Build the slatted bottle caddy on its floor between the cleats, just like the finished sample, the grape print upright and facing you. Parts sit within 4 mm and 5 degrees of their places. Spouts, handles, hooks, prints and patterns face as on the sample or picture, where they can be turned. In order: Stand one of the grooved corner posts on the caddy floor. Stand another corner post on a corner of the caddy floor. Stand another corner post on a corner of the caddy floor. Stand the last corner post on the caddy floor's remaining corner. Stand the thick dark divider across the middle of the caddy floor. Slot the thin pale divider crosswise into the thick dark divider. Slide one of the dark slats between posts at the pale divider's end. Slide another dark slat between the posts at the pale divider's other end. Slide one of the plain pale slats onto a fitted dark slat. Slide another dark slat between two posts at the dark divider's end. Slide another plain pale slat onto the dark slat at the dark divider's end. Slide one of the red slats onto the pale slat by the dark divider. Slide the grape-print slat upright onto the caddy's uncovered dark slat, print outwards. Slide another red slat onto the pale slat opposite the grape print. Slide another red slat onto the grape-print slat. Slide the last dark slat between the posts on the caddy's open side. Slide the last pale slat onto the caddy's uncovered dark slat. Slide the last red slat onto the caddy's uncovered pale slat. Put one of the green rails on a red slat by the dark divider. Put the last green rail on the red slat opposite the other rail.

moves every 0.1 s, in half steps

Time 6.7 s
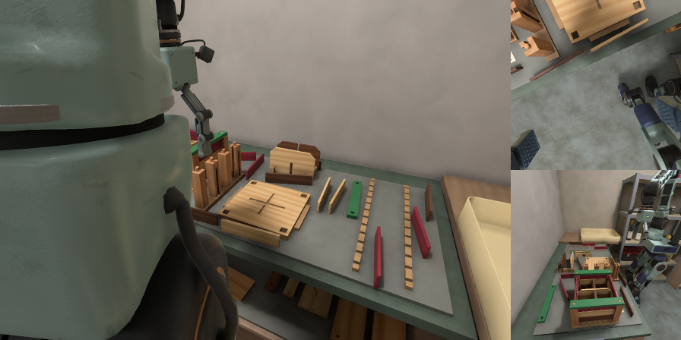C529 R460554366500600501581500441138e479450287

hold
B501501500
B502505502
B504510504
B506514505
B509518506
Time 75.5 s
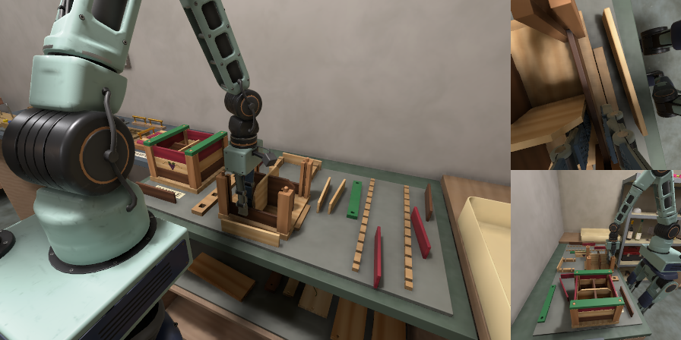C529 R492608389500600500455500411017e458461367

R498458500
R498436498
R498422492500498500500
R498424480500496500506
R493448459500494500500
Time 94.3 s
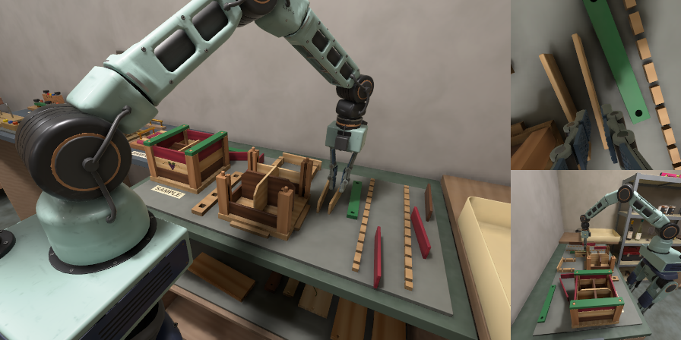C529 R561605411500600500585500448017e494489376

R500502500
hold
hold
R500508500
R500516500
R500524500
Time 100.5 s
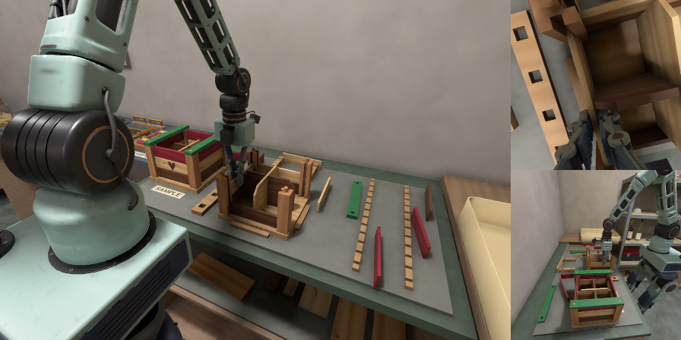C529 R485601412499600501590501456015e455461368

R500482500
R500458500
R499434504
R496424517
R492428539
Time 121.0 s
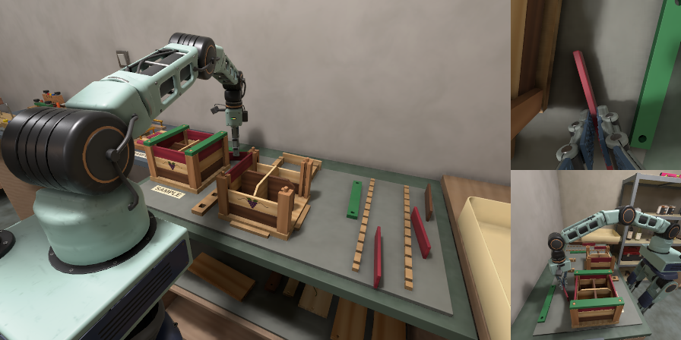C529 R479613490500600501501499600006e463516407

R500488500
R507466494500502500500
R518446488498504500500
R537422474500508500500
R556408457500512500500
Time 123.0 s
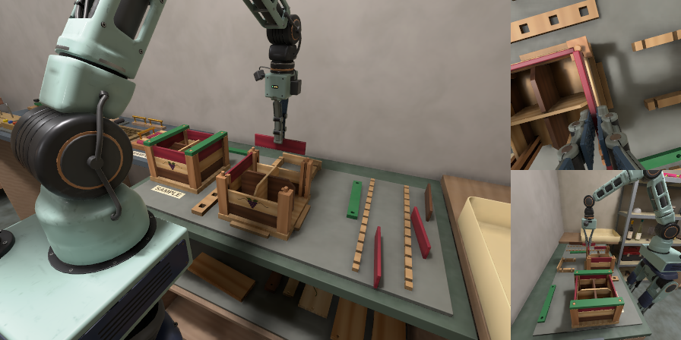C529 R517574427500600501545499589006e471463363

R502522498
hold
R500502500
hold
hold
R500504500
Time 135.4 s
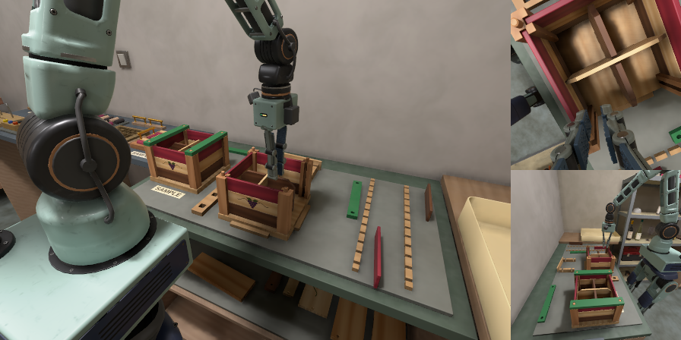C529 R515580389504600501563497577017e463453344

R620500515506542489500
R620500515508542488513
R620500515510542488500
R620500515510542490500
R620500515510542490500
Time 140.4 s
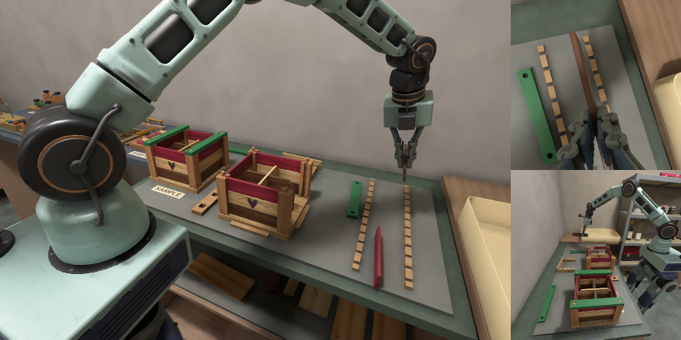C529 R595577398530594517587480454006e497479360

R397464487502500510500
R396484490502500510500
R397496489502500510500
R396502490502498510500
R396502490504498509500
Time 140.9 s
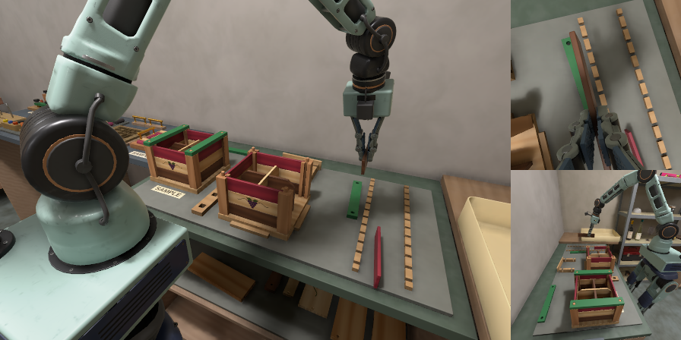C529 R567572395524595520588488454006e480462353

R397500489504498507500
R397500487502500508500
R397500487502500510500
R400500491504498509500
R406502491504498507500
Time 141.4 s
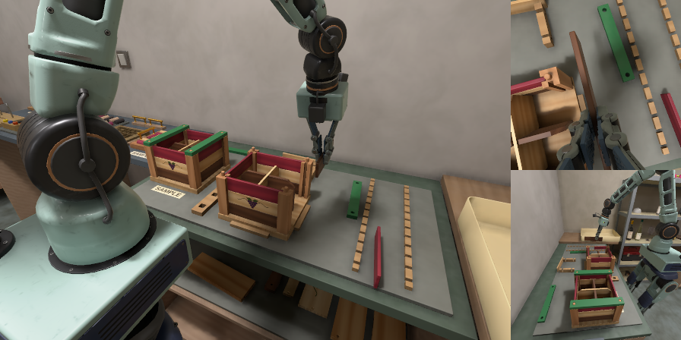C529 R539573392517596524589495455006e464453343

R416504491502498508500
R439512493
R464522495501500504500
R484526499
R494522499
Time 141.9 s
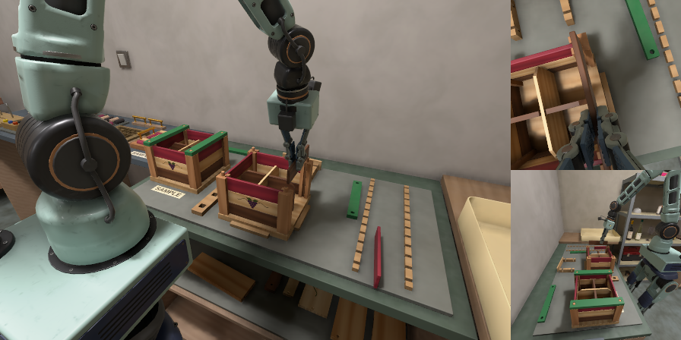C529 R524577390514596525589499455006e459450339

hold
hold
R500500500
hold
hold
R502504500498500502500
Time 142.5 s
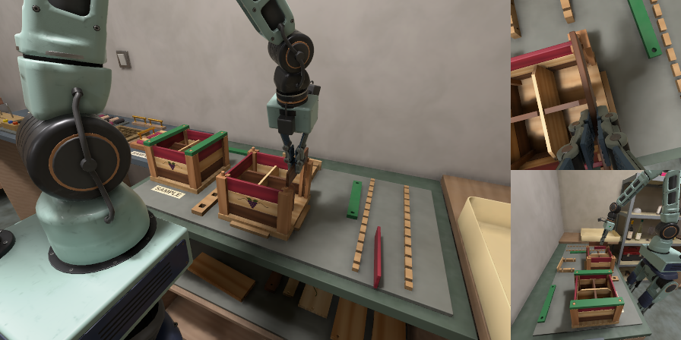C529 R524578390513596525589499455006e460451340

R502508502
R502510502498502502500
R500508500
R498508500
R498512500
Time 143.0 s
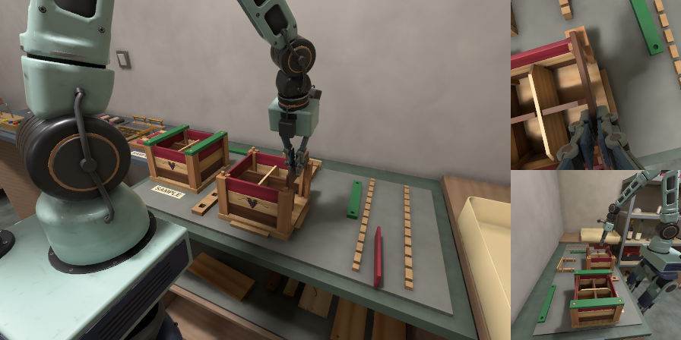C529 R524581391512596524589500455006e462452342

R500518500
R500528500
R500542500
R500556500
R500568500
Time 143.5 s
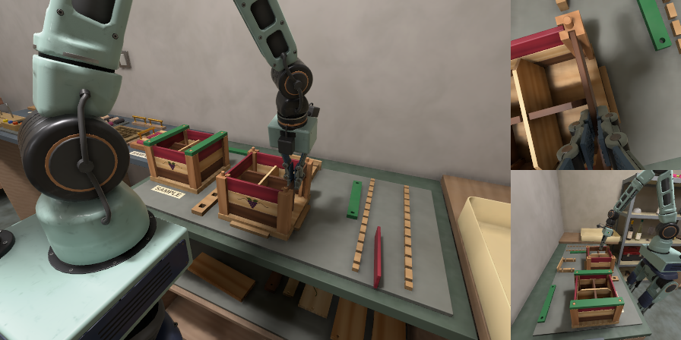C529 R524592391512596524589500455006e468455346

R500574500
R500570498
R500560498
R500546500
R500534500
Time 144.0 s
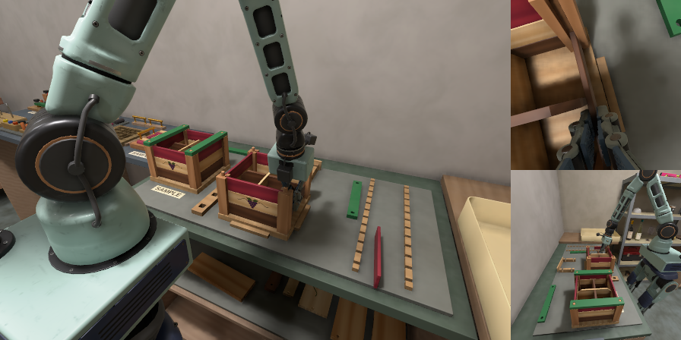C529 R524609390512596523589500455006e483463350

R500520500
R500512500
hold
hold
hold
R500502500500500500511
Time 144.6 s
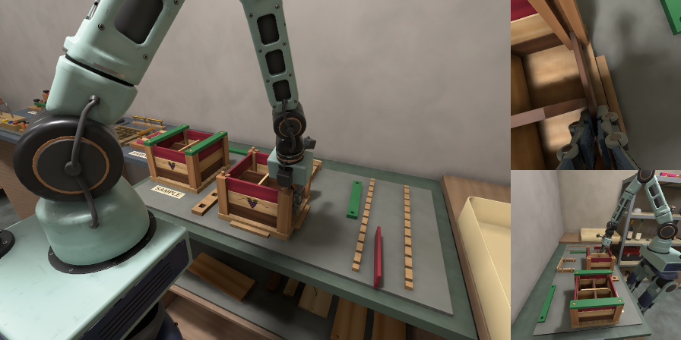C529 R524611391512596524589500455006e486464350

R500500500
R500492500
R500482500
R500458500
R500432500
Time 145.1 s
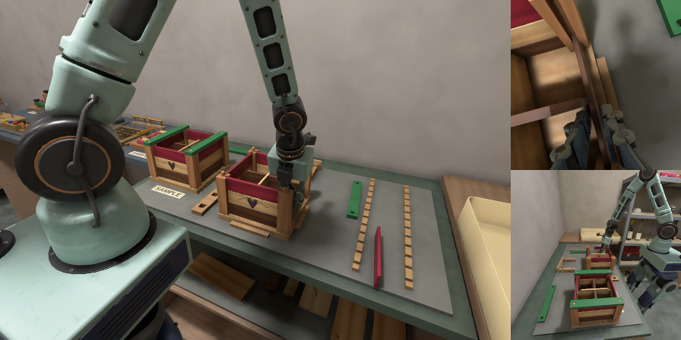C529 R524606391512596524589500454017e481462349

R500406500
R501396504498498500500
R506402517498490498500
R511418534495482497500
R520446563492468493500
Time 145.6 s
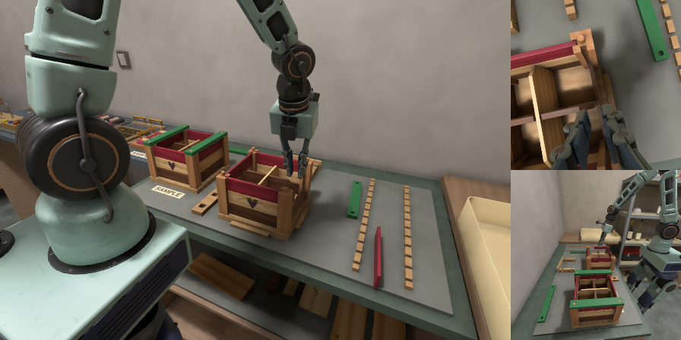C529 R525581394512596523592498461017e463453344

R528472590490456492500
R533492605490448490500e528530564
R534500609490444490510
R532500610492442490500
R532500612492442490500
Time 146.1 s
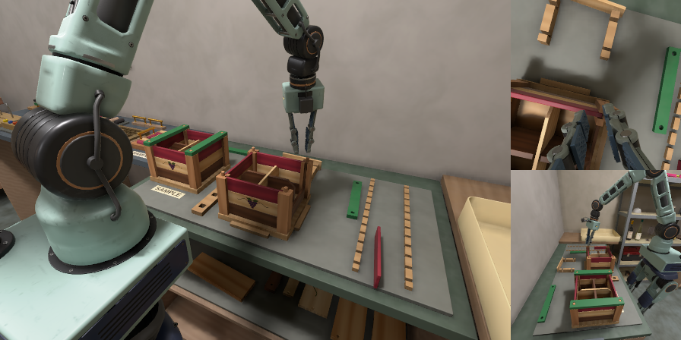C529 R534577422510598519599488510027e471461360

R534502609492444490500
R532506612494442489500
R532524612494444489500
R534546611494444491500
R534574611492444491500
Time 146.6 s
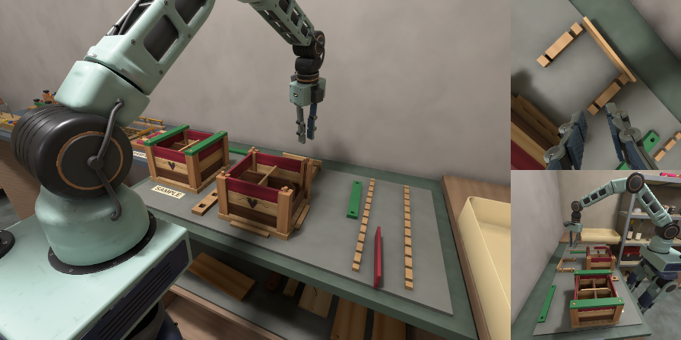C529 R542582452509598515578484560027e484482378

R532594604494446493500
R525596587497456495500
R520580563499468494500
R512552536501482496500
R506526517502494498500
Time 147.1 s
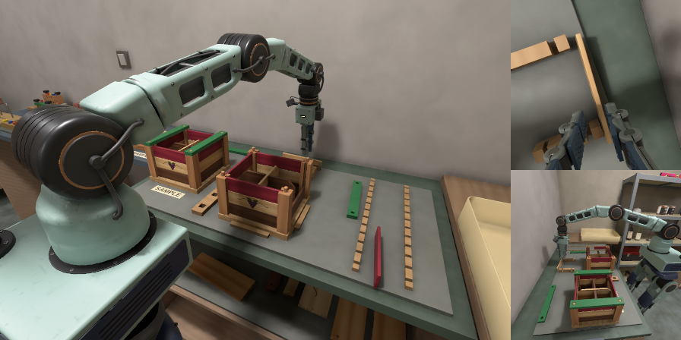C529 R548604472508599512551485585027e492517393

R503508505
hold
R500500500502500500500
hold
hold
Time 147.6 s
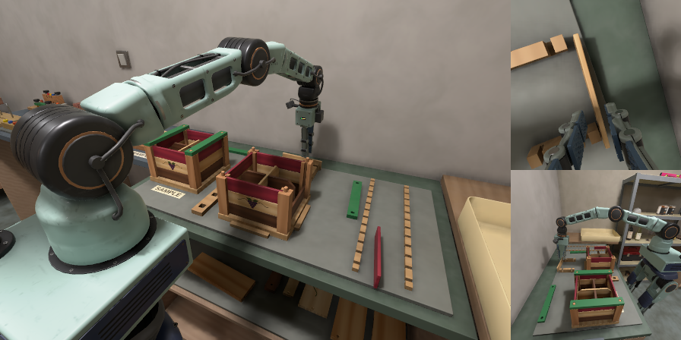C529 R549605472509599513550484585027e492518393

R502508502
R503516503498500500500
R503528505
R501536506
R503534503
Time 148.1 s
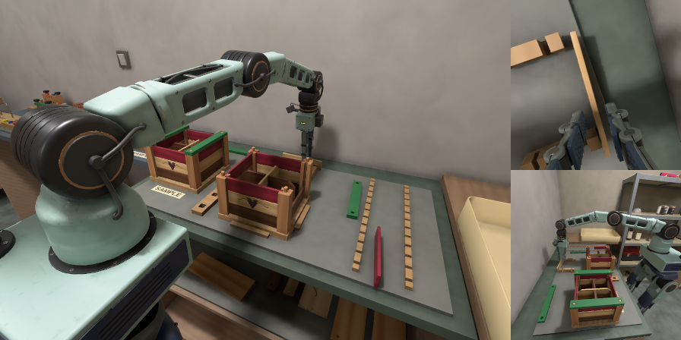C529 R549610473508599512551485585027e493525394

R503528503
R503518503
R500512502500500500481
hold
hold
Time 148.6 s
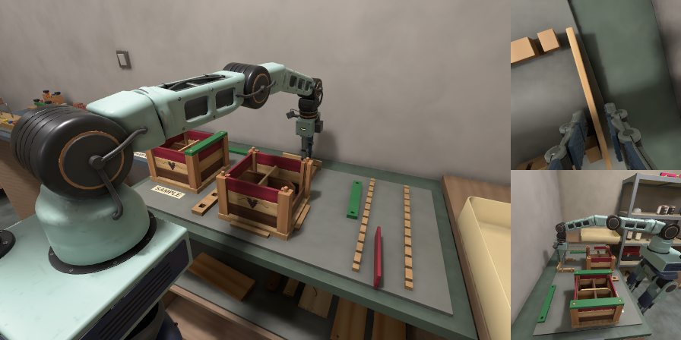C529 R550615474508599512551485585021e493531395

hold
hold
R500500500500500500497
hold
hold
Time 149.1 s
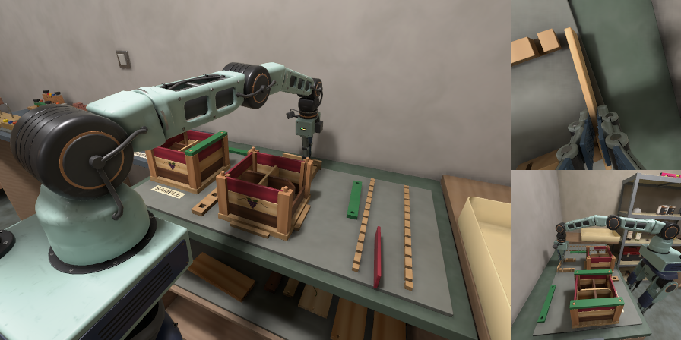C529 R550615474508599512551485585006e493531395

R500498500
R500494500
R500484500
R500462500
R500436498
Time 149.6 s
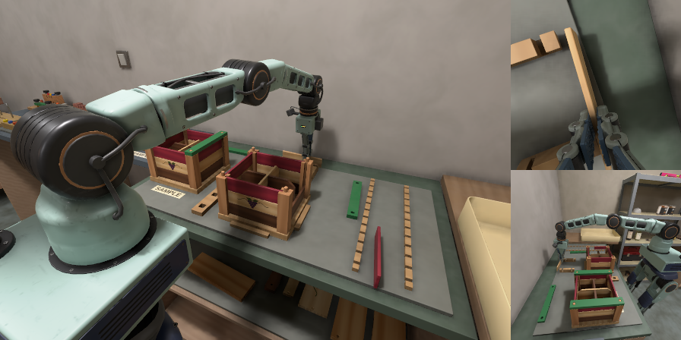C529 R549611474508599512551485585006e493528395

R498412490500504502500
R493396477501512504500
R486388452499526504500
R478390427497538507500
R472400408498546509500
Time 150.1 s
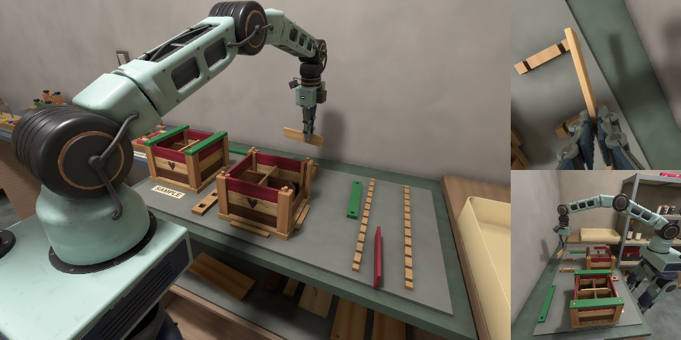C529 R547584464507599511565487574006e489499387

R470418396498552509500e454374438
R466444391498556509500
R467470393496556509500
R469490392496558509500
R469498392495558507500
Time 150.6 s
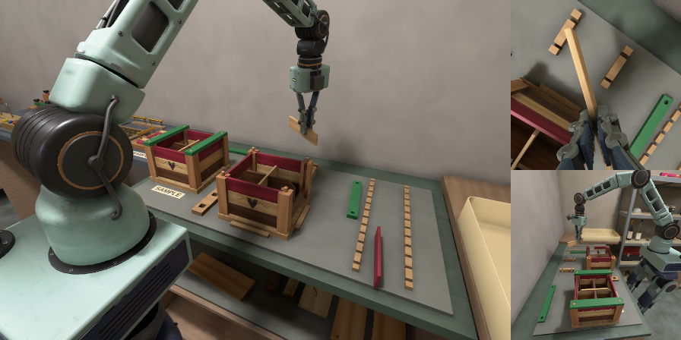C529 R538570435505600508594493532006e477471370

R467500393495556507500
R467500395495556507500
R469502394495556507500
R470500396495554505500
R471502404495550505500
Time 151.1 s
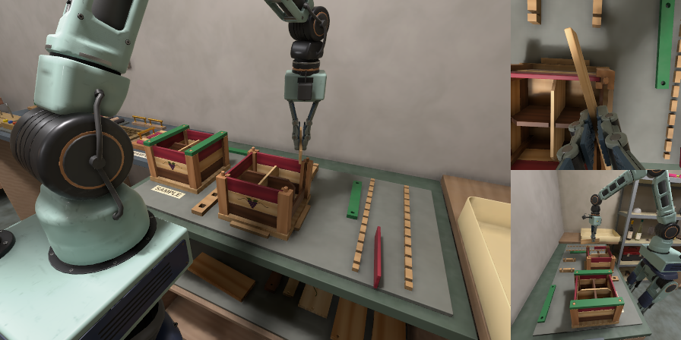C529 R529570406503600504598498480006e467458356

R473506414495546505500
R483520440495532503500
R490534463494520501500
R495536485
R499524496
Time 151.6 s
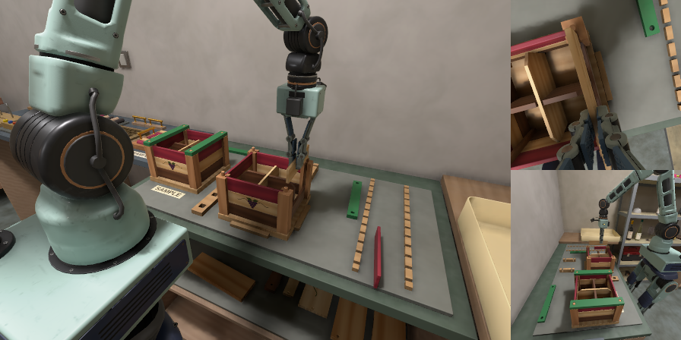C529 R525576392501600500589499455006e464456352

R500512500500500500500
hold
hold
hold
R500504500
R500510500500500502500
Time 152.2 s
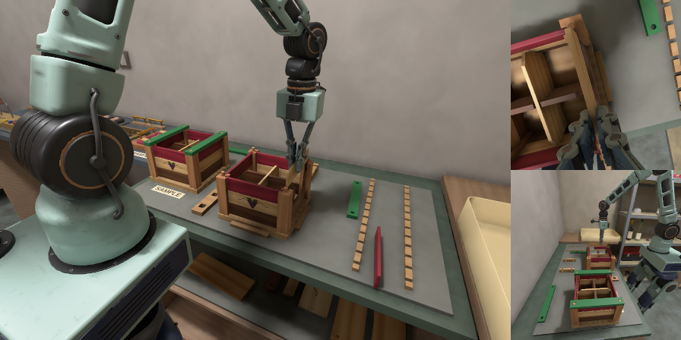C529 R525578392501600500589499455006e465456353

R500512500
R502508500
R500508500
R500510500
R500518500
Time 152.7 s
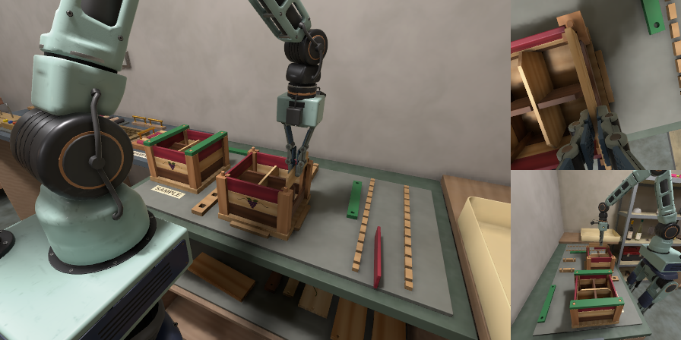C529 R525581392500600500589500455006e466457354

R500526500
R500540500
R500550500
R500556500
R500554500
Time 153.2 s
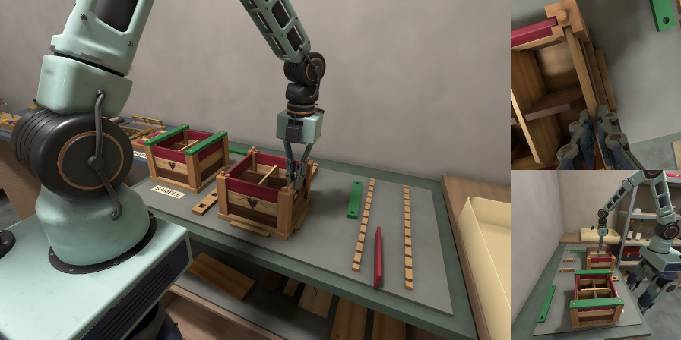C529 R525593392500600500589500455006e471461359

R500544500502498500500
R500532500
R500520498500500500500
R500512500
hold
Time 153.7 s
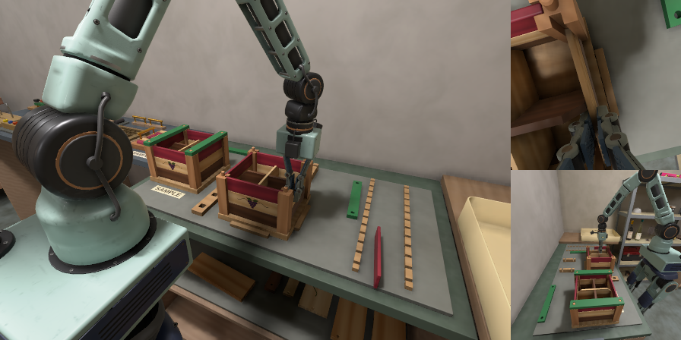C529 R525601391500600500589500455006e475464362

hold
R500502500500500500511
R500498500
R500490500
R500478500
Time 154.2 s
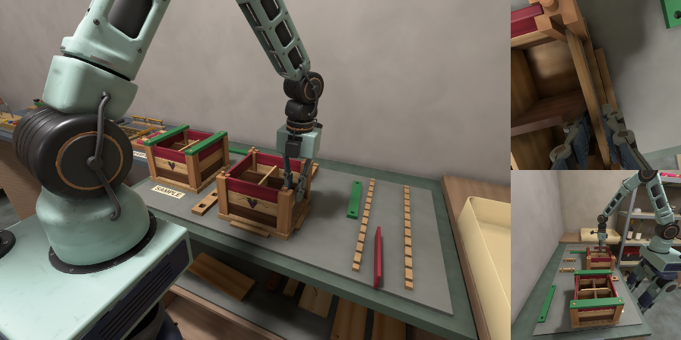C529 R525600391500600500589500455017e475464362

R502458500
R509446494
R526456478500498500500
R547476461500498500506e509498486
R568492445500498500500
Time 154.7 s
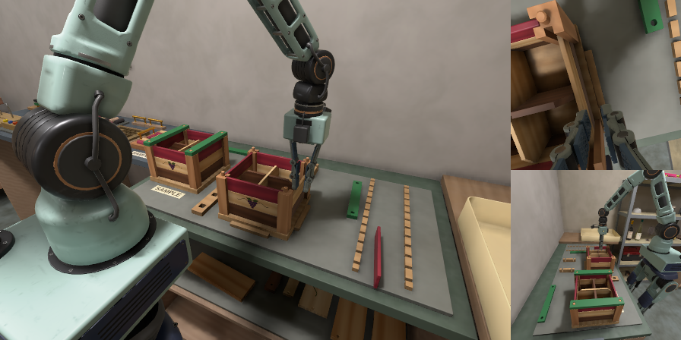C529 R530589387500600500590500456019e472460357

R583498431500496500500
R592502423500496500500
R594506423500496500500
R592522425500496498500
R591540427500496498500
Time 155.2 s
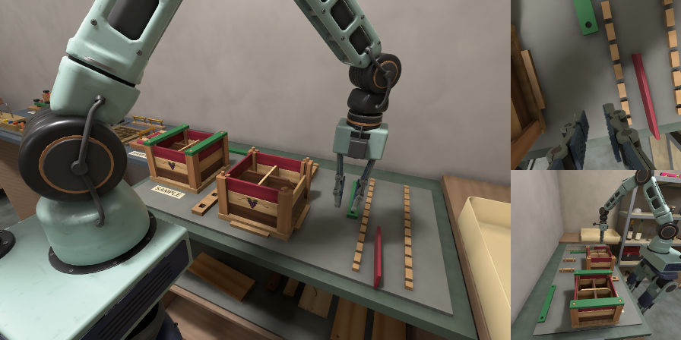C529 R555591367500600500591500460023e487467352

R580560434
R566570445500498498500
R541556465
R521532483
R507512496
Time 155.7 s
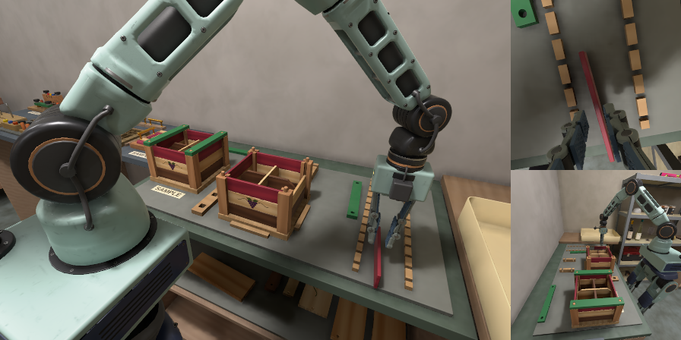C529 R570605354500600500592500461023e503478349

hold
R500500500
hold
hold
R500506500
R500512500500498500500
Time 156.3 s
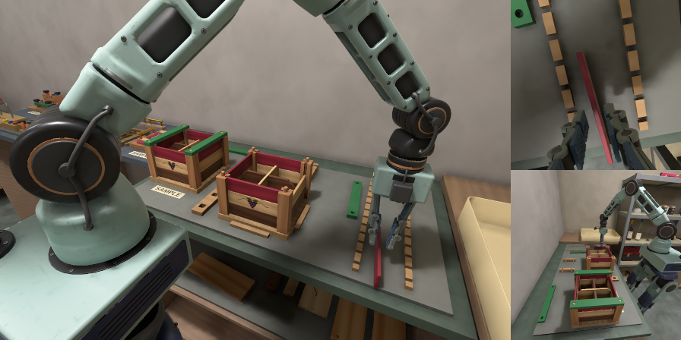C529 R570606354501600500592499461023e503479349

R500520500
R500524500
R500526500
R500522500
R500514500
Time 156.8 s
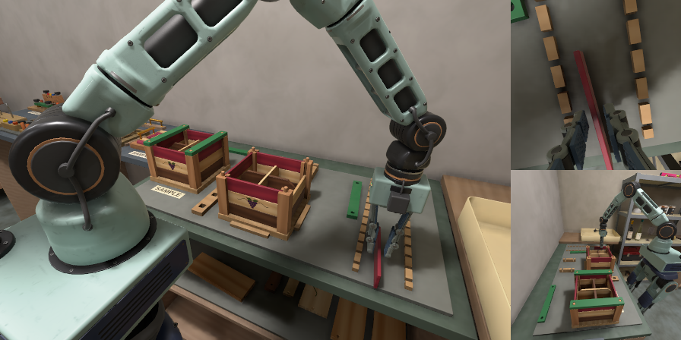C529 R570612354500600500592500462023e506482349

R498506500500500498484
hold
R500500500
hold
hold
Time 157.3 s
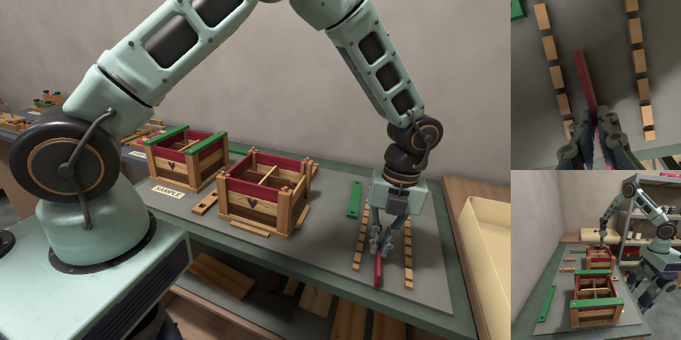C529 R570613354501600500592499462007e506482349

R500494500
R500484502
R495462505
R486438513
R468414531500502502500
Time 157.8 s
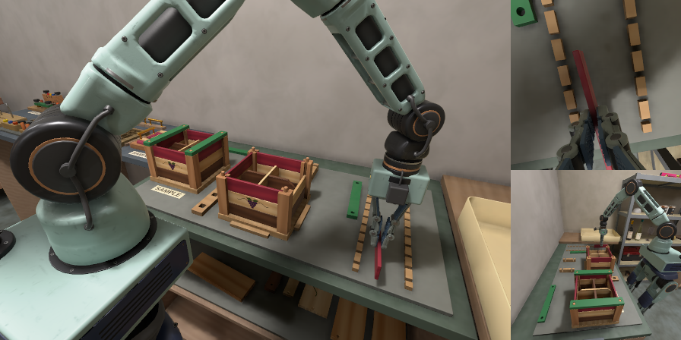C529 R569605355502600500592499462007e502477349

R451398547
R436392563498504500500
R426396573
R423410578500504502500
R423428578500504502500
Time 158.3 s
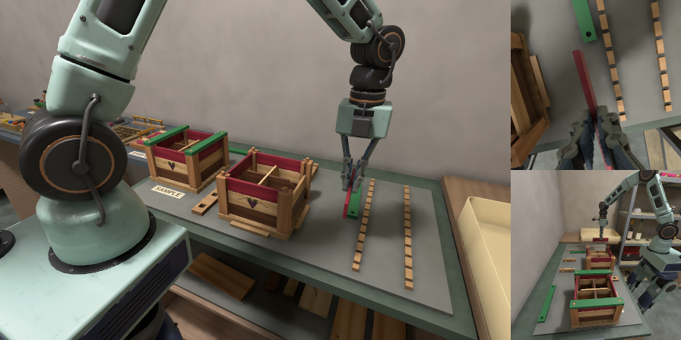C529 R551578373502600500591499459007e479461350

R421454578498504502500
R421478578500504502500
R428494573500504502500
R436500563
R453510547e481500518
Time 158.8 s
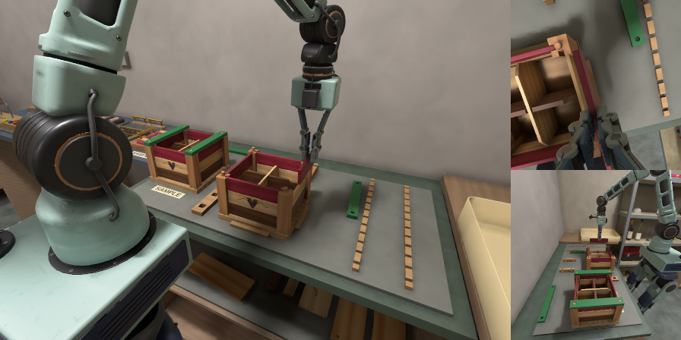C529 R531571393501600500590499456007e467456352

R469520529
R486524513
R497520505
R500512500
R500504500500502500500
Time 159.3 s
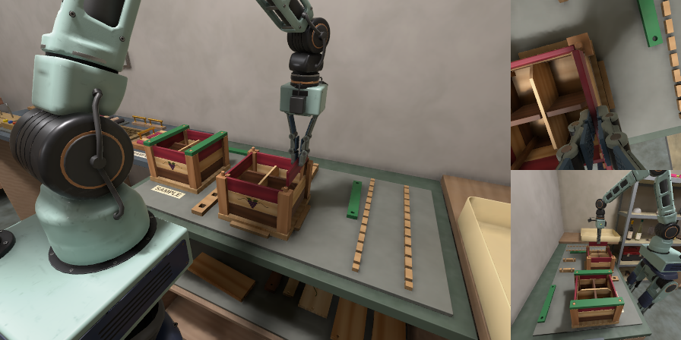C529 R527576397501600500590499456007e466457355

hold
hold
R502504498503500503500
R502508498505500505500
R502510500
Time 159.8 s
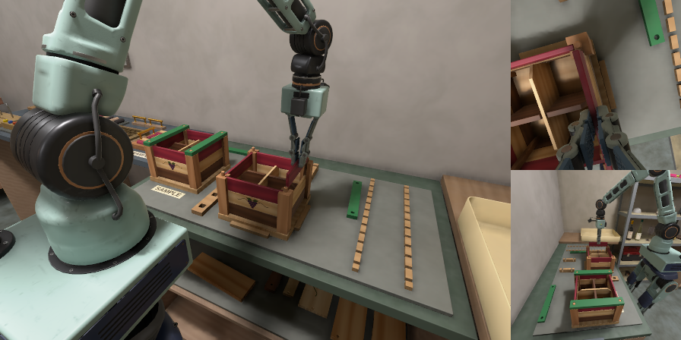C529 R527577396499600502589502455007e467458355

R500508500
R500508500
R500510500
R500514500
R500520500
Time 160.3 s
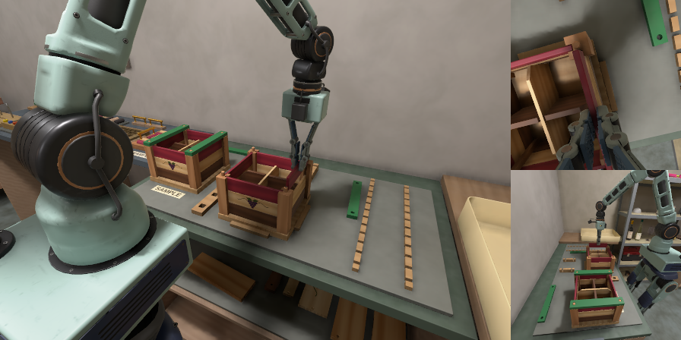C529 R527580396498600502589502455007e469459356

R500528500
R500534498
R500532500
R500524500
R500514500
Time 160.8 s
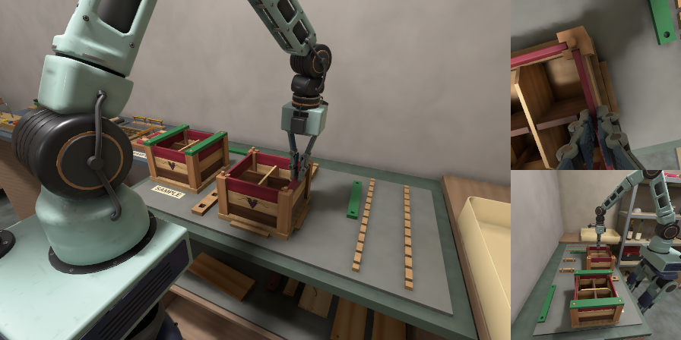C529 R527588396498600502589502455007e472461359

R500508498
hold
hold
R500502500500498500510
R500498500
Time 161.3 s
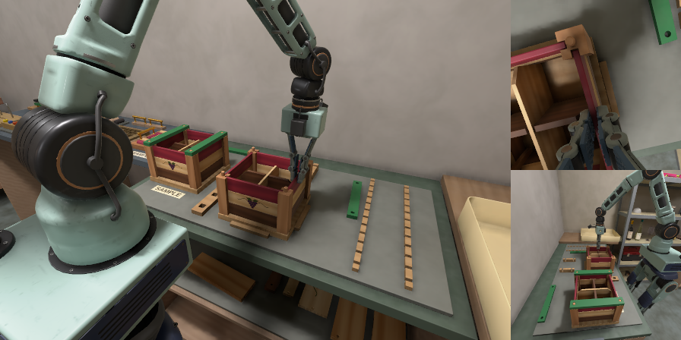C529 R527589396498600502590502456009e472462359

R500492500500500500500
R502482500
R502466502
R509454504
R524462509
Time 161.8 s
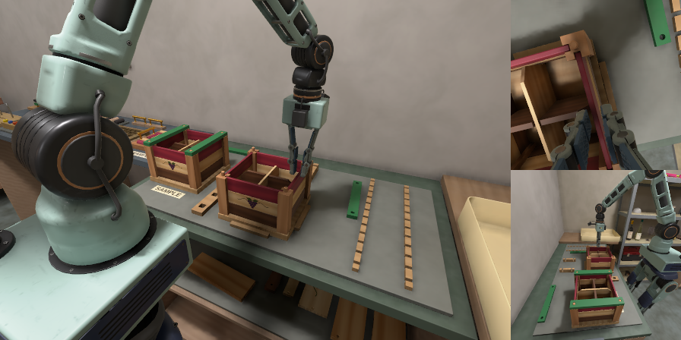C529 R528582397499600502590502456017e470460357

R543480517500498500500
R566494529
R583502535500498498516
R594518537500498498500
R596536537500496498500
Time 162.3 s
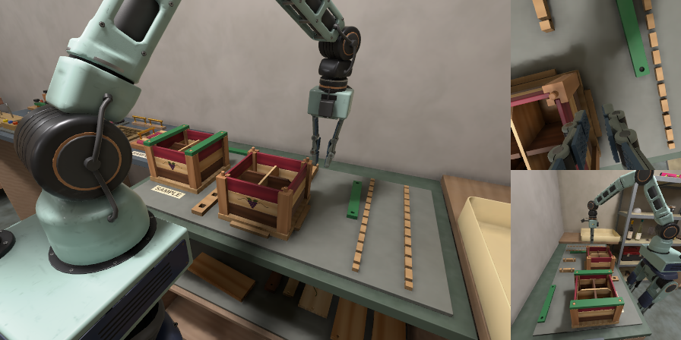C529 R547580404499600501590502457026e481469364

R600562538500496498500
R598582538
R592596538499498496500
R585598535501496496500
R565586527
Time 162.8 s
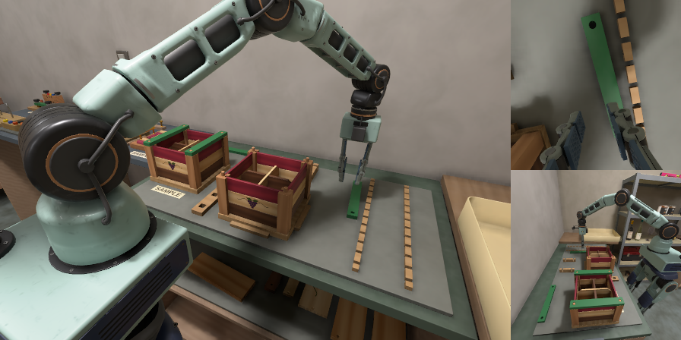C529 R572602414499600499592501460033e502498374

R547568519
R525542511
R509520506
R502506502
hold
